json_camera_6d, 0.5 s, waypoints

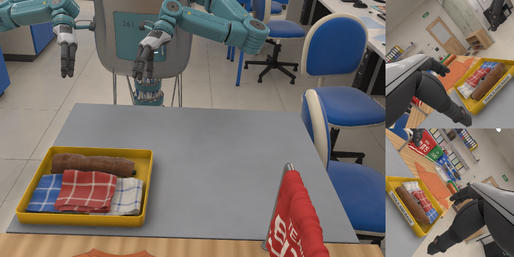R -360 -163 1031, -7 98 17, 31 19 -93, 96, tips 16 -12 123, 22 105 124, 4 106 126. L -142 -156 1033, -20 97 16, 19 -13 97, 96, tips 15 12 123, 21 -105 125, 4 -106 125. Base. Camera 685, 5 -83 -56
{"right": {"position": [-0.360, -0.163, 1.031], "rotation": [0.947, 0.016, 0.321, 0.313, 0.185, -0.932], "gripper": 0.096, "thumb": [0.016, -0.012, 0.123], "index": [0.022, 0.105, 0.124], "middle": [0.004, 0.106, 0.126]}, "left": {"position": [-0.142, -0.156, 1.033], "rotation": [-0.961, -0.222, 0.163, 0.194, -0.126, 0.973], "gripper": 0.096, "thumb": [0.015, 0.012, 0.123], "index": [0.021, -0.105, 0.125], "middle": [0.004, -0.106, 0.125]}, "base": [0.000, 0.000, 0.000]}

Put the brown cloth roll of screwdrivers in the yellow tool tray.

{"done": true}
